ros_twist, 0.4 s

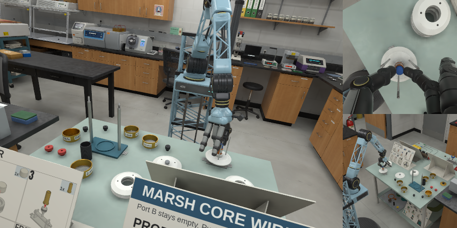R 675 235 116, 12 19 -97, 85 -52 0, 14, tips 0 -20 175, 30 101 174, 0 17 178, -30 108 170. Base. Camera 1526 151 619, -89 -17 -43, -24 96 11

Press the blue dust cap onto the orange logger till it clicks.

twist: {linear: {x: -0.001, y: 0.000, z: -0.005}, angular: {x: 0.00, y: 0.00, z: 0.00}}
gripper: {position: 0.000}
thumb: {thumb_x: 0.000, thumb_y: 0.030, thumb_z: -0.018}
index: {index_x: 0.000, index_y: 0.002, index_z: -0.001}
middle: {middle_x: 0.000, middle_y: -0.049, middle_z: -0.029}
ring: {ring_x: 0.000, ring_y: 0.002, ring_z: -0.002}
cmd_vel: {linear: {x: 0.000, y: 0.000}, angular: {z: 0.000}}
